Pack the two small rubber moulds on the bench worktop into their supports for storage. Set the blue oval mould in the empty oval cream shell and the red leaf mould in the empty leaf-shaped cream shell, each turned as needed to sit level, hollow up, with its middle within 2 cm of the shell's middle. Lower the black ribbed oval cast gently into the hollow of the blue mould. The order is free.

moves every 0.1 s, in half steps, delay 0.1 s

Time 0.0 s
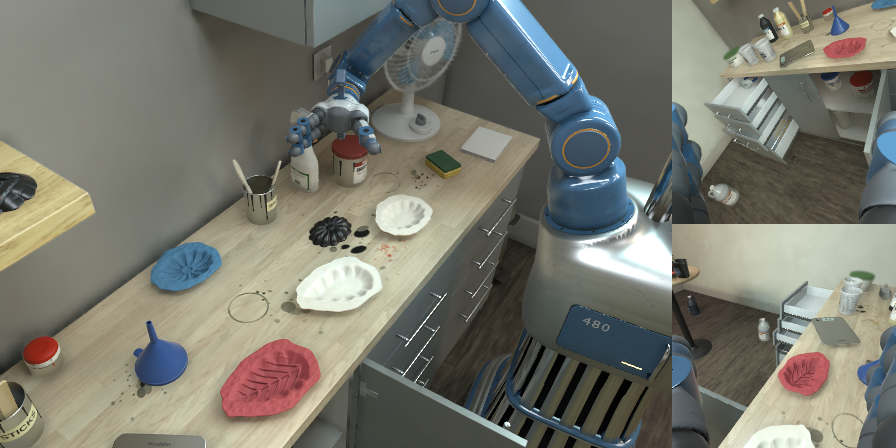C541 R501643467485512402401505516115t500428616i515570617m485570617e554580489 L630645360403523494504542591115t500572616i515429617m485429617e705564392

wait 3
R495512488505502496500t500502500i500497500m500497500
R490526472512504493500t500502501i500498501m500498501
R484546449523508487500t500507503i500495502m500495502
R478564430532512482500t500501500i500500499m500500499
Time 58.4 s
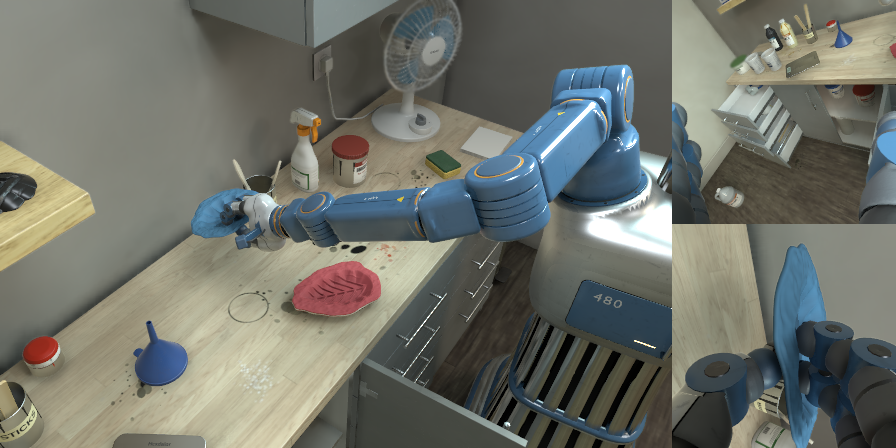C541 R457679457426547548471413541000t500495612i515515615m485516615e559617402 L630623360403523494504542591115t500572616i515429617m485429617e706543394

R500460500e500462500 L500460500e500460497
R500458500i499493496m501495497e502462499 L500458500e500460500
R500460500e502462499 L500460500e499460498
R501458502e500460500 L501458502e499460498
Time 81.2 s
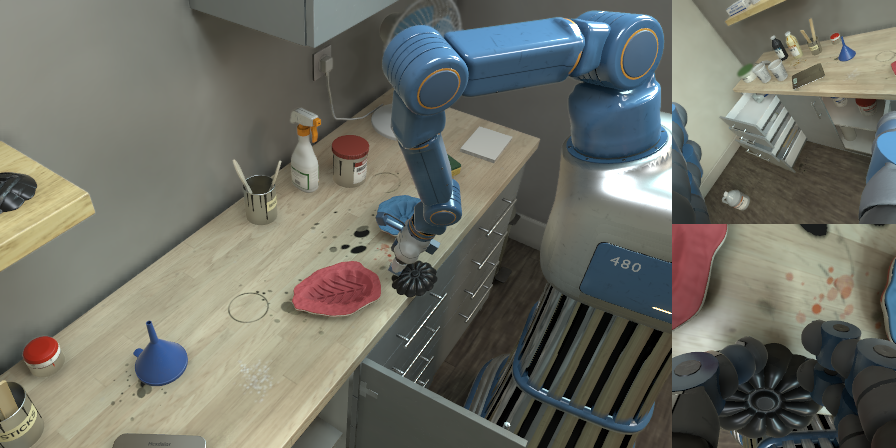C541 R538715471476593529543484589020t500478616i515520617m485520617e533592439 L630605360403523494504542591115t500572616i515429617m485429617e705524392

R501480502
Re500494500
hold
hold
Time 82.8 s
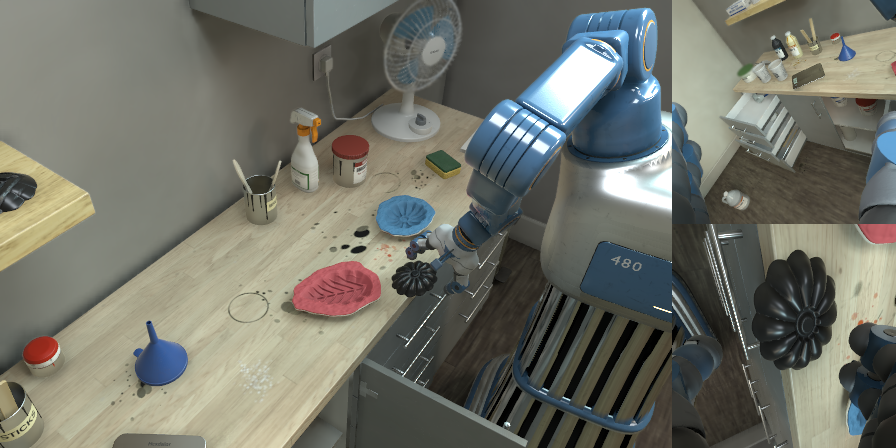C541 R556715459459588523431454556080t500448616i515550617m485550617e563605400 L630605360403523494504542591115t500572616i515429617m485429617e705524392

R508526494523480528500
R502528499522492536500
R495526507519496536500
R490522510516496531500e578564497
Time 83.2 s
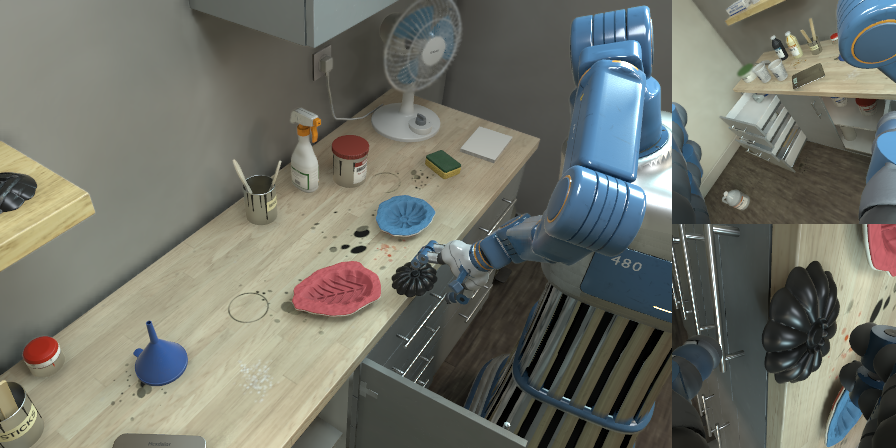C541 R556720458439573531440432543080t500448616i515550617m485551617e589622391 L630605360403523494504542591115t500572616i515429617m485429617e705524392

R485516513513498525500e532546507
R480510514511498522500e500536513
R483508514508498516500e490528513
R489504512506500511500e486518511
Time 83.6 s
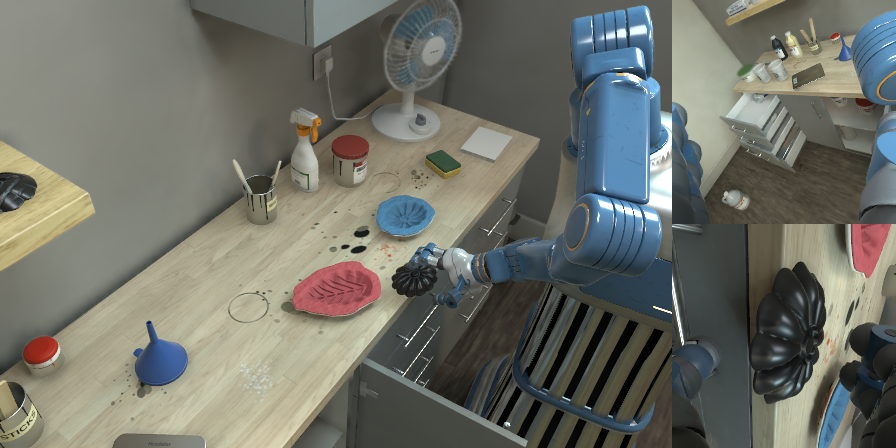C541 R552723461427558536452419535080t500448616i515550617m485551617e592630393 L630605360403523494504542591115t500572616i515429617m485429617e705524392

R494502505
R498500501501500502500
hold
hold
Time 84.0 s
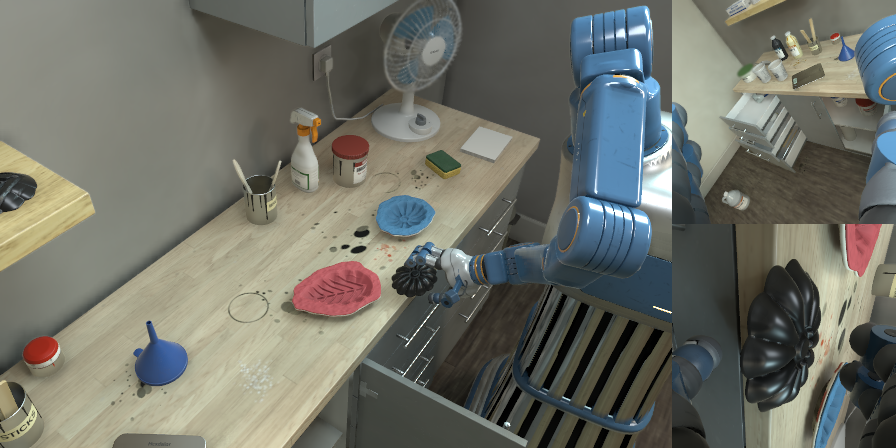C541 R552723462426557537454418534080t500448616i515550617m485551617e591631394 L630605360403523494504542591115t500572616i515429617m485429617e705524392

R498502501t500502500i500497500m500497500e490500503
R497504503t500507500i500492500m500491500e481500505
Rt500511500i500488500m500488500e478500505
R498502501t500511500i500488500m500488500e478498505
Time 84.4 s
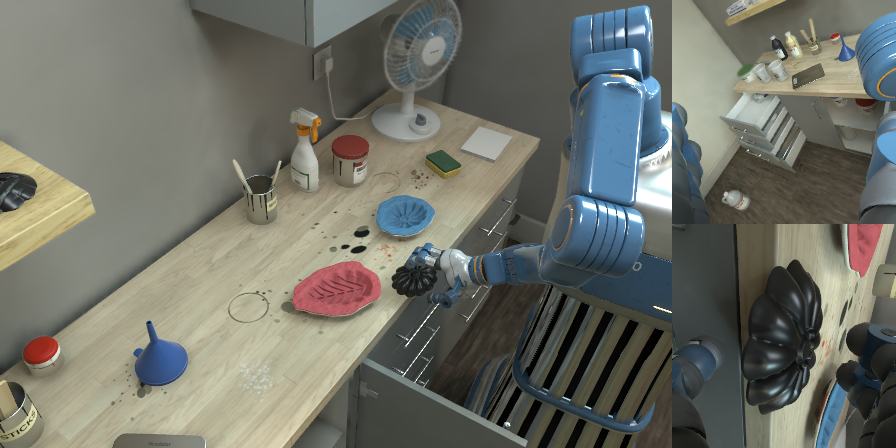C541 R551724462426557536454418534069t500453616i515545617m485545617e588631395 L630605360403523494504542591115t500572616i515429617m485429617e705524392

R498502501t500512500i500488500m500488500e479500507
R500502500t500512500i500488500m500488500e478500508
Rt500513500i500488500m500488500e478500508
Rt500513499i500488500m500488500
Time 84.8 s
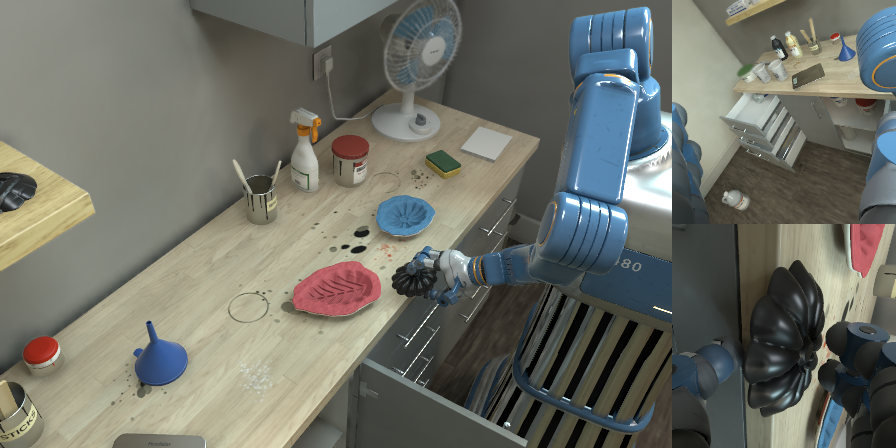C541 R551724462426557537454418534040t500468617i515530618m485530617e584631396 L630605360403523494504542591115t500572616i515429617m485429617e705524392

R500498500t500514499i500487500m500488500e490498503
R503494500t500513500i500487500m500488500
R503492500t500506500i500494500m500494500
R502490499t500504497i500497497m500495497
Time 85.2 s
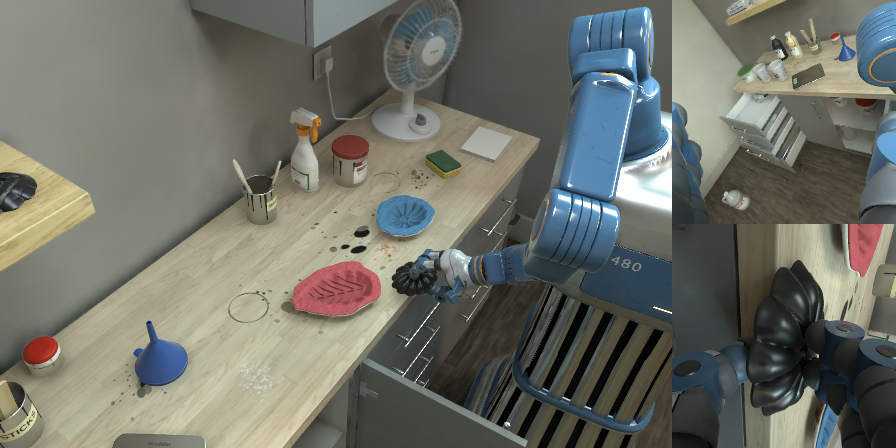C541 R552723462426557537454418534022t500478617i515522619m485524619e582630396 L630605360403523494504542591115t500572616i515429617m485429617e705524392

R502488499t500509492i500492493m500489492
R502488499t500513490i500488492m500486491
Rt500511492i500490494m500489493
Rt500511494i500488494m500487493
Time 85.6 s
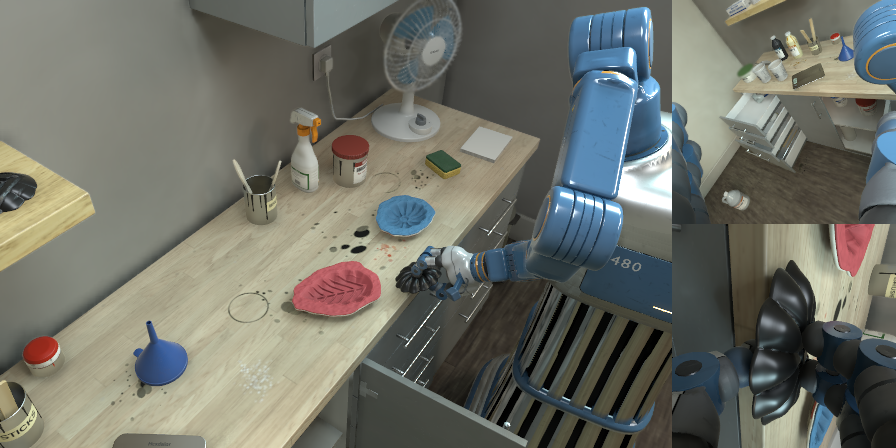C541 R552721462426557537454418534016t500482612i515520616m485521616e582629396 L630605360403523494504542591115t500572616i515429617m485429617e705524392

Rt500510495
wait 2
R500498500
R498492501
R494480505499500498500
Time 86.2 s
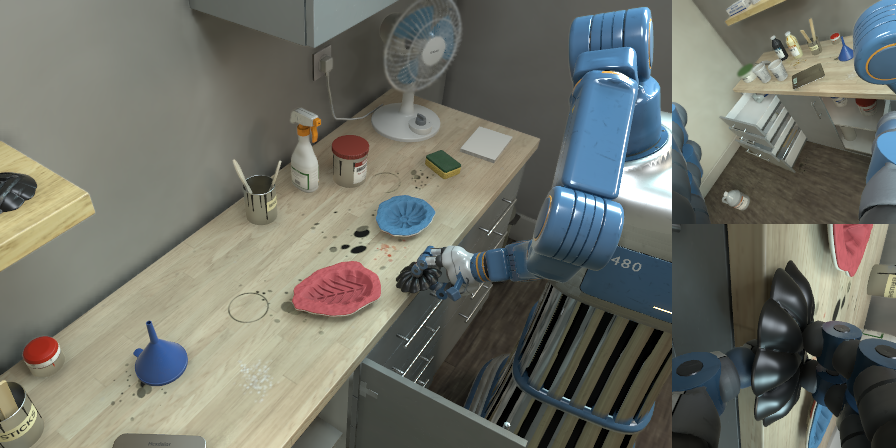C541 R552721462426557537454418534015t500483612i515520616m485521616e582628396 L630605360403523494504542591115t500572616i515429617m485429617e705524392

R489468509497500497500
R479458515496500495500
R468452524495500494500t500507496i500487493m500487493
R460448530495498491500
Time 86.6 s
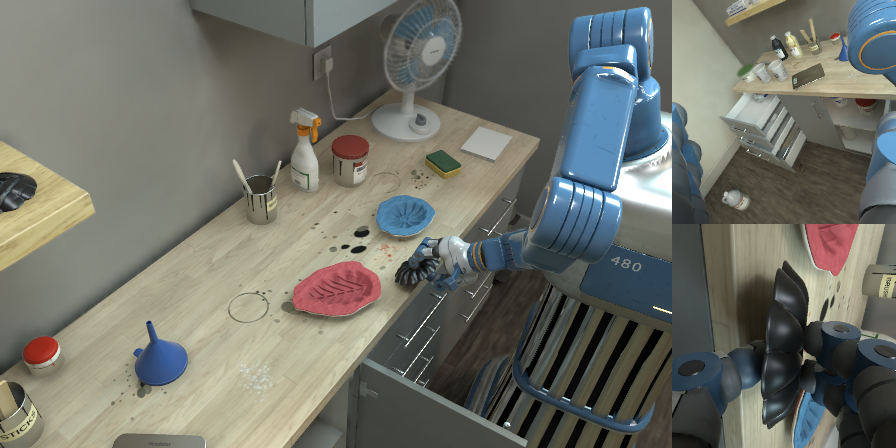C541 R548713464428560535451420536013t500484612i515520616m485520616e577621395 L630605360403523494504542591115t500572616i515429617m485429617e705524392

R457448536499496486500
R460456536510488481500
R465466536525480477500
R471474534538470474500
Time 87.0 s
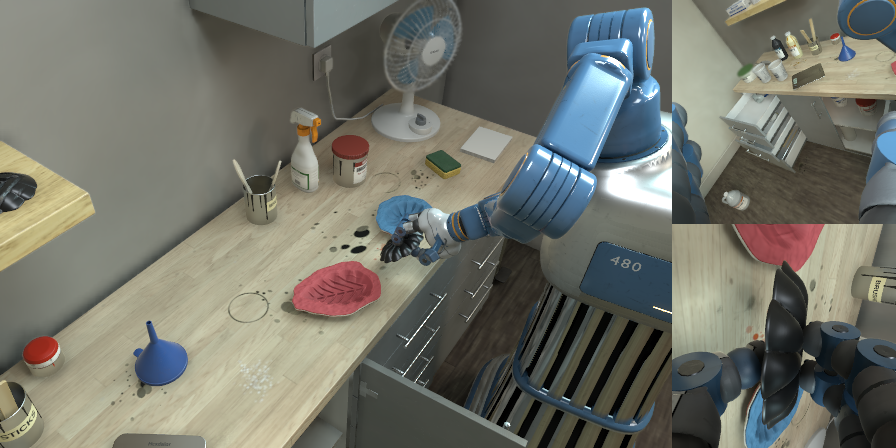C541 R539703471433567533440426529013t500484612i515519616m485520616e567613398 L630605360403523494504542591115t500572616i515429617m485429617e705524392

R474482534545464470500
R478486536549460468500
R478486536547460466500t500507498m500487493
R485488538546460465500e518520493
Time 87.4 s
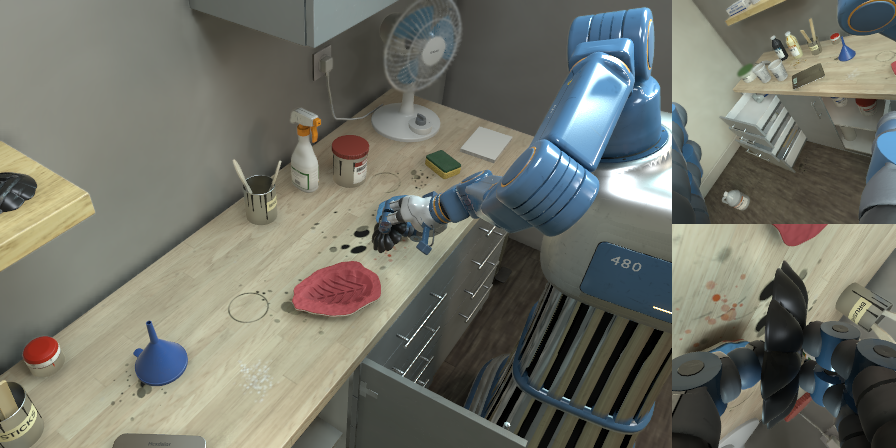C541 R534700479440570539421440486013t500484612i515519616m485520616e570614397 L630605360403523494504542591115t500572616i515429617m485429617e705524392

R492488540546460465500e520530496
R499490543545460463500t500509496i500487493m500487493e520538502
R504494543543460461500
R512498539541460461500
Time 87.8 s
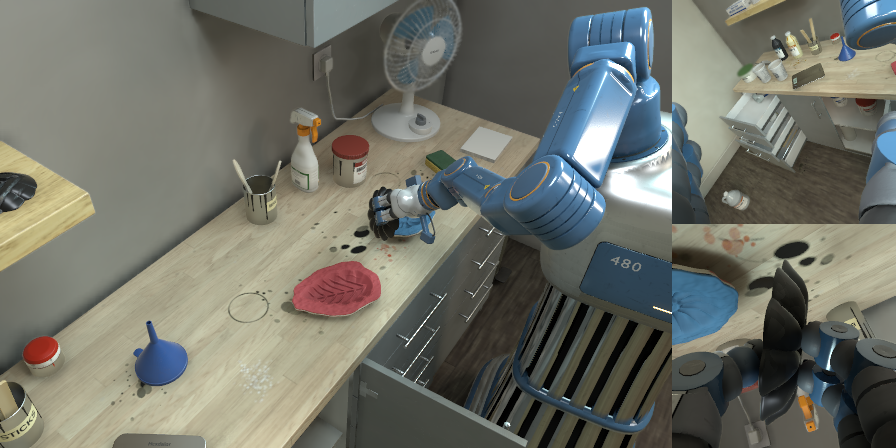C541 R532697488447571546420475446013t500483613i515519616m485519616e574622397 L630605360403523494504542591115t500572616i515429617m485429617e705524392

R518502537541458461500e506530508
R523504538539458460500t500510495i501486492m500486492e493520511
R523506538538460458500e483512514
R521506535537460457500e483510514
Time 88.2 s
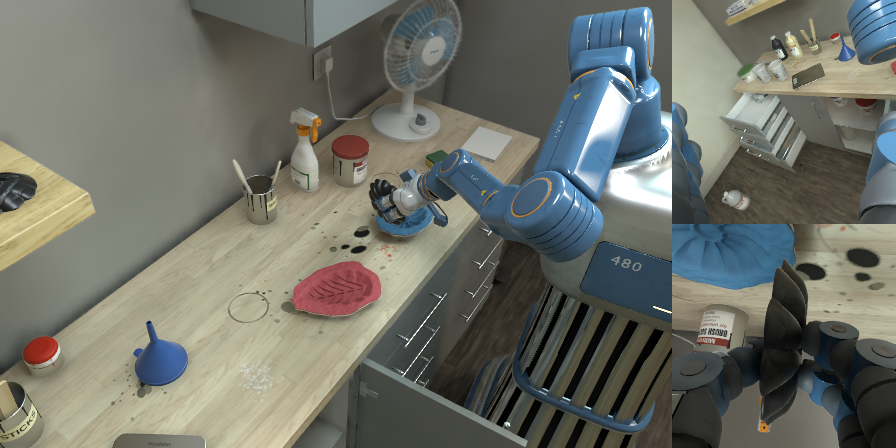C541 R536698496453572552440517422013t500483614i515518616m485519616e573627399 L630605360403523494504542591115t500572616i515429617m485429617e705524392

R521504532536460455500e485508513
R518502532536458455500e482504512
R514500530534458454500e483504511
R514500530533460452500e490510510
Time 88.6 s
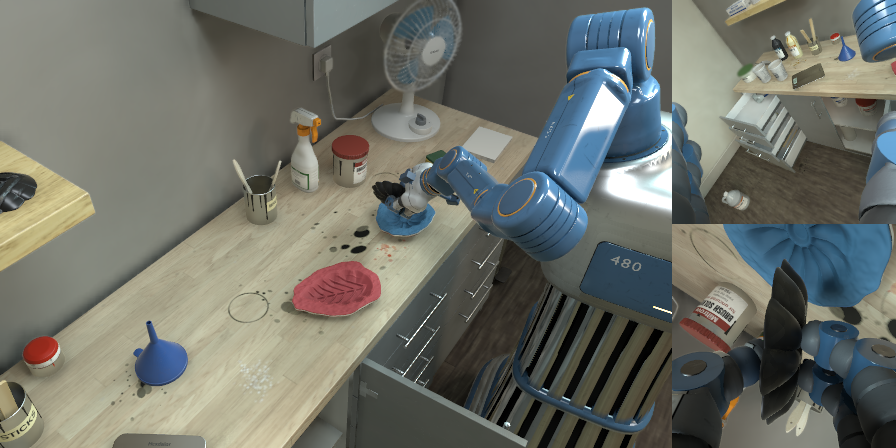C541 R540699504461571558478554419013t500483614i515518616m485519616e570629402 L630605360403523494504542591115t500572616i515429617m485429617e705524392

R514500530531460453500e489510512
R514498530530462455500e490510513
R512500527527464457500e489508512
R508500519519472466500e488502510
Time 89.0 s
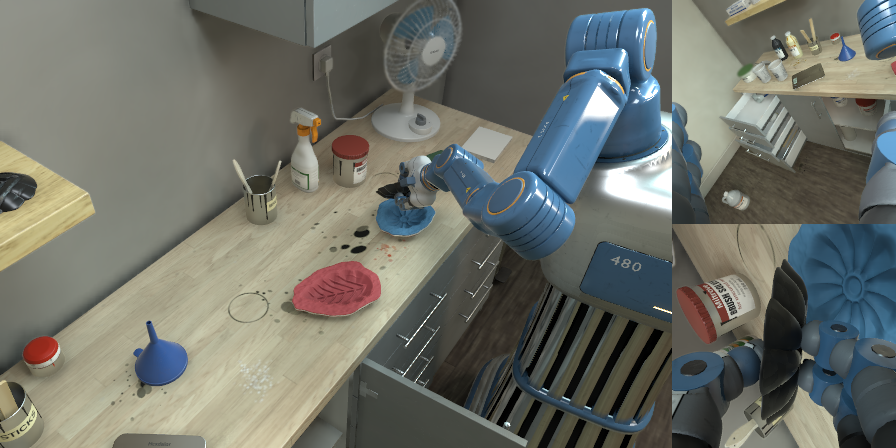C541 R543699510468570564523571434013t500483614i515518617m485519616e568631405 L630605360403523494504542591115t500572616i515429617m485429617e705524392

R507500512512484477500e488498507
R502498506507492489500e493496504
R501500502
hold
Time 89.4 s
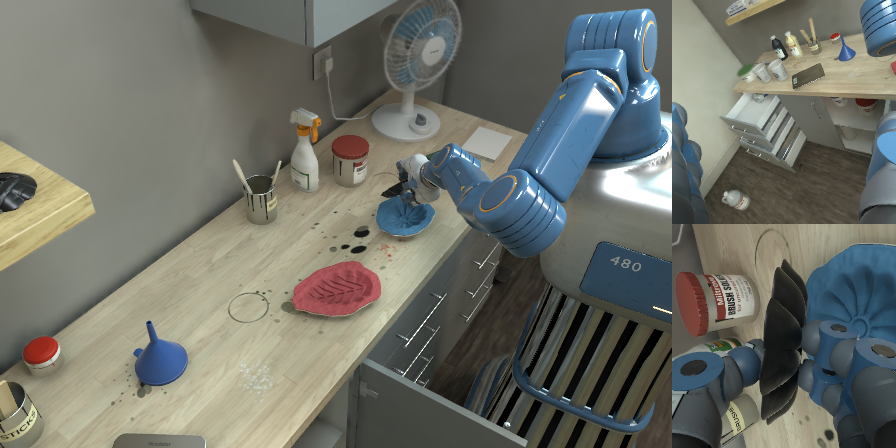C541 R544699512471569566540572443013t500483614i515518617m485519616e566631406 L630605360403523494504542591115t500572616i515429617m485429617e705524392

hold
R500510497503500503500
R502524496507500505500e520518496
R505536493508500506500e529528497
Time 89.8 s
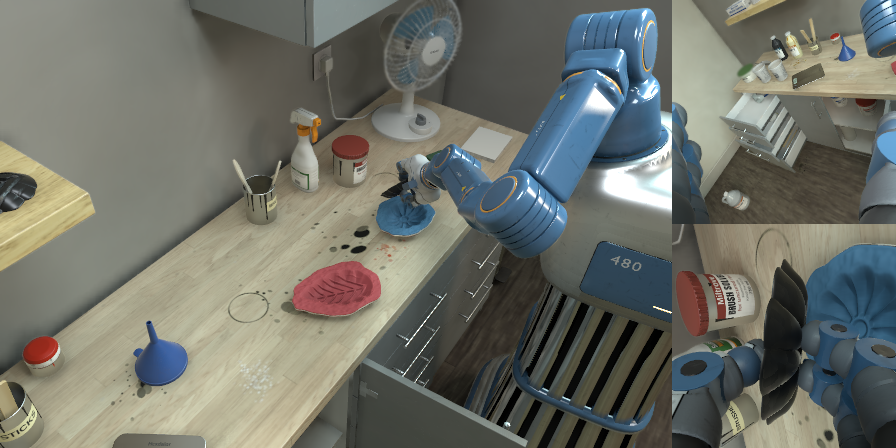C541 R544701512470568567539573444013t500483614i515518617m485519616e568633405 L630605360403523494504542591115t500572616i515429617m485429617e705524392

R506544492509500508500e536534496
R506538495508500506500
R503528497i500486492m500485491
R502518499503500500500e508510504
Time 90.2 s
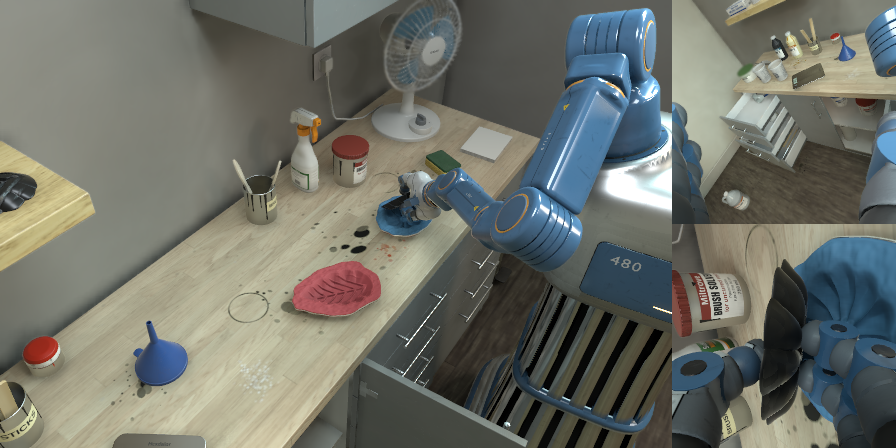C541 R545709511467562571536578449013t500483614i515518617m485519616e575639405 L630605360403523494504542591115t500572616i515429617m485429617e705524392

R500512500e500504503
Re498502501
hold
hold
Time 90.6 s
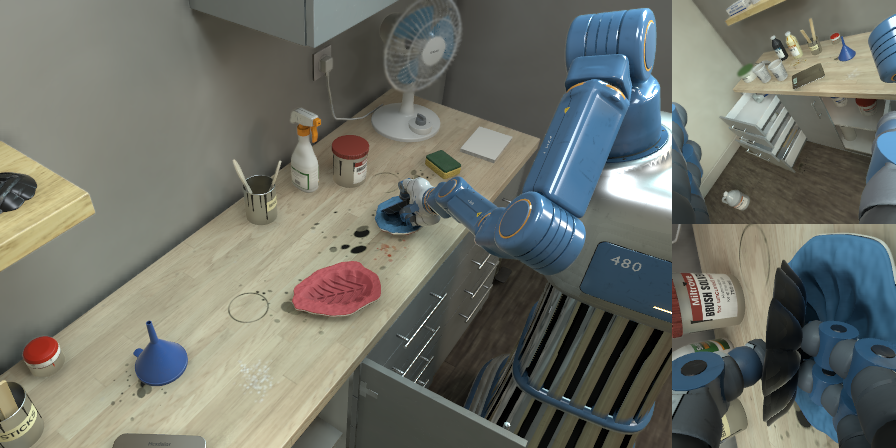C541 R546711510467561572536579450013t500484613i515518617m485519616e575640405 L630605360403523494504542591115t500572616i515429617m485429617e705524392

hold
hold
R500498500t500508496m500486492
R500496503t500504499i500494497m500494497e488492502
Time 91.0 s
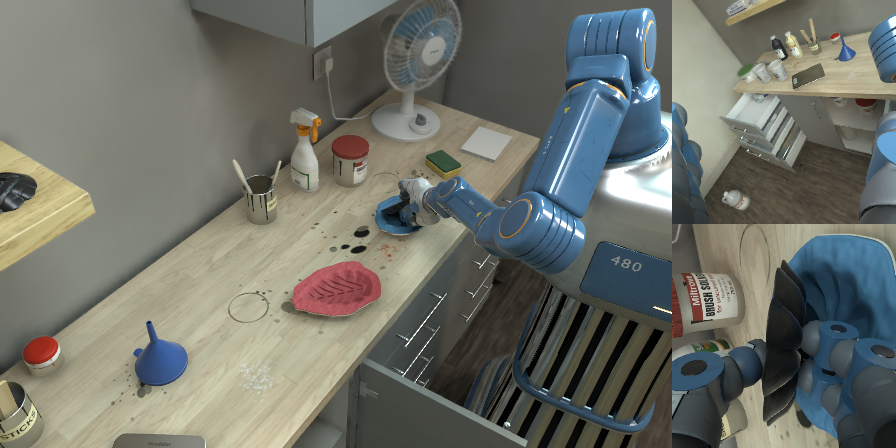C541 R545711510467561572536579450012t500484613i515518617m485519616e575640405 L630605360403523494504542591115t500572616i515429617m485429617e705524392

R501494502t500499500i500501500m500501500e484490503
R500494500e487488500
R502494496497500500500t500499499i500501499m500501499
R505496493496500498500t500498499i500502499m500502499
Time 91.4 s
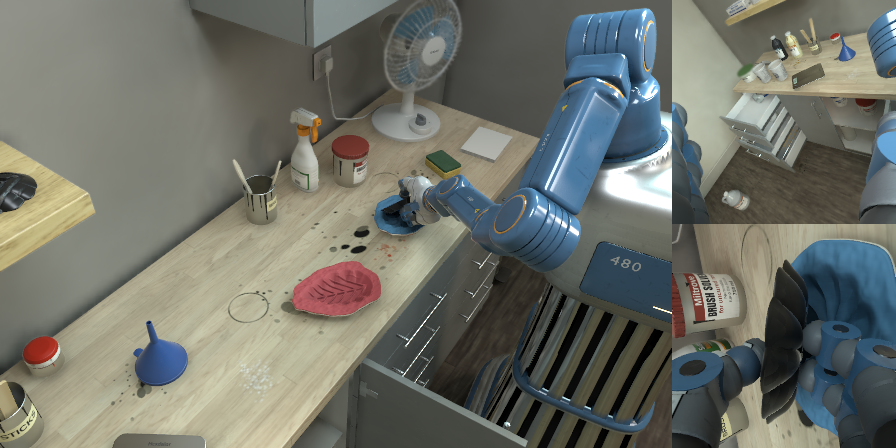C541 R545710510467562571536578449016t500482614i515520617m485521617e572637405 L630605360403523494504542591115t500572616i515429617m485429617e705524392

R510498490495500497500t500496500i500504500m500503500
R510500487493500495500t500489501i500509500m500509500
R511500485491500492500t500487502i500509501m500510501
R512502483488500492500t500491502i500506501
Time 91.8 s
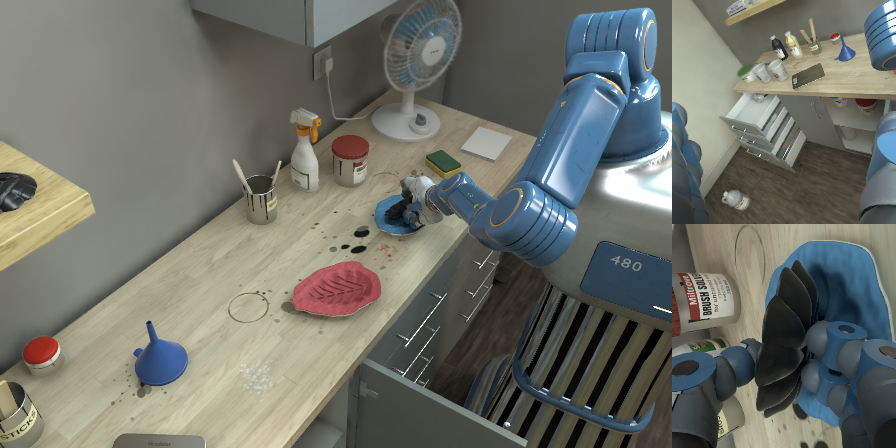C541 R547710508469566568538575446028t500476614i515525617m485526617e569633405 L630605360403523494504542591115t500572616i515429617m485429617e705524392

R512502483484500490500i500503500m500503500
R511504485480500485500
R511504485479500484500m500499500
R510504487479500487500
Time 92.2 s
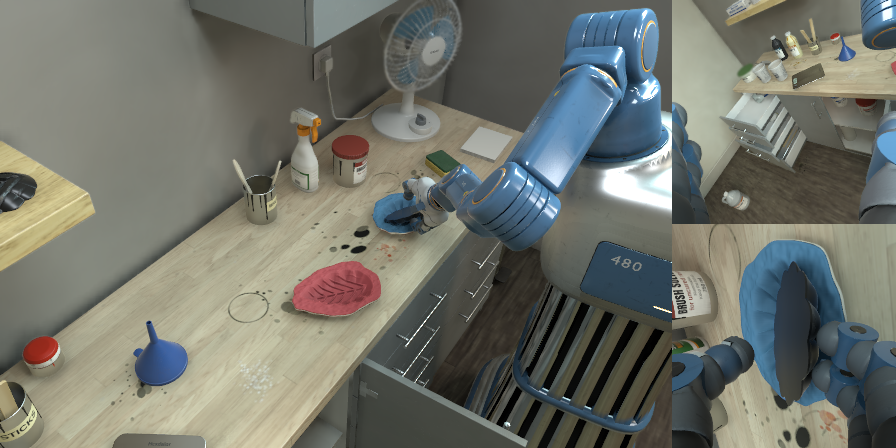C541 R550710504475577559545563437039t500469616i515530617m485531617e558624409 L630605360403523494504542591115t500572616i515429617m485429617e705524392

R510504487480500488500
R508502488483500488500
hold
R502500499497500497500
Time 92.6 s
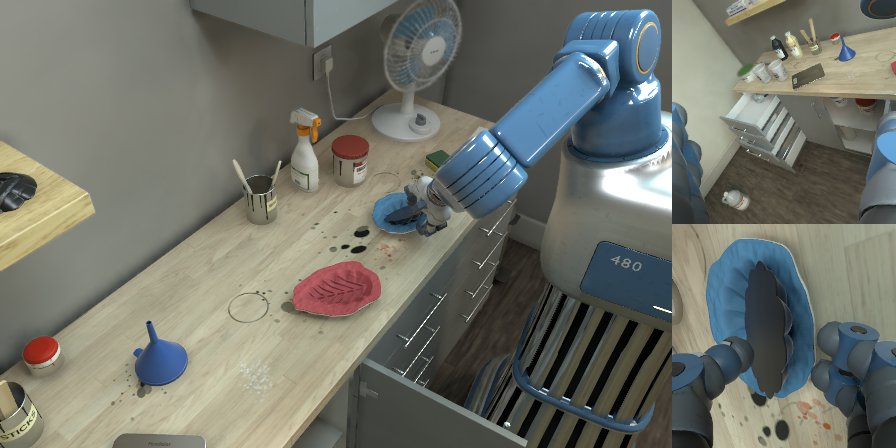C541 R552711502482586548550550429039t500469616i515530617m485530617e550618414 L630605360403523494504542591115t500572616i515429617m485429617e705524392

hold
R500500500
R498498501
R498490504493492498500
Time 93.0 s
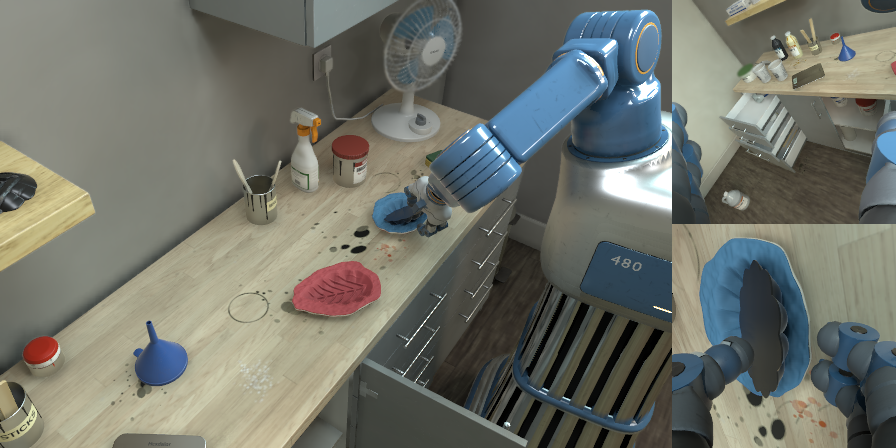C541 R552711501483586547551549429039t500469616i515530617m485530617e550618415 L630605360403523494504542591115t500572616i515429617m485429617e705524392

R497480505485484497500
R492474512479484497500
R488476517476486496500
R488486517478492495500
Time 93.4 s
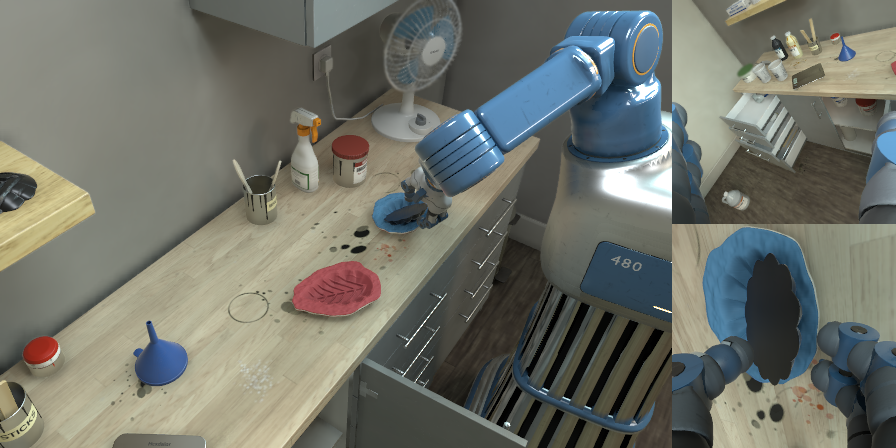C541 R550706504481593531560536429039t500469616i515530617m485530617e542614423 L630605360403523494504542591115t500572616i515429617m485429617e705524392

R490496516483496496500
R490504513
R492510509497500497500
R495514507499500498500
